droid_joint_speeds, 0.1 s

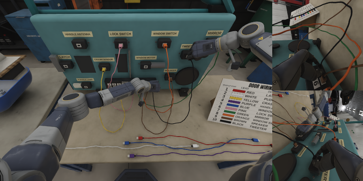R joints 55 99 -88 59 -41 62 65, 650 -302 380, 68 5 -73, -9 100 -2, 4, tips 17 33 124, 16 59 126, 6 45 62, -10 43 56, -22 42 51. L joints 3 66 -86 54 56 -26 -47, 648 -116 133, 71 2 -71, 3 100 5, 4, tips 18 -34 124, 16 -60 125, 7 -45 62, -10 -43 56, -22 -42 51. Torso joints 591. Base. Head 0 48. Camera 110 -2 711, 67 0 -74, 0 -100 0

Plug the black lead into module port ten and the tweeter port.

[-0.03, -0.03, 0.02, -0.07, 0.01, 0.05, -0.09, 1.00, 0.000, 0.016, -0.006, 0.002, -0.019, -0.013, 0.000, 0.000, 0.000, 0.000, 0.000, 0.000, 0.000, 0.000, 0.000, 0.00, 0.08, -0.06, -0.10, 0.60, 0.00, -0.57, 1.00, -0.005, -0.016, -0.007, 0.004, 0.022, -0.014, 0.000, 0.000, 0.000, 0.000, 0.000, 0.000, 0.000, 0.000, 0.000, 0.000, 0.000, 0.000, 0.00, 0.00, 0.00]
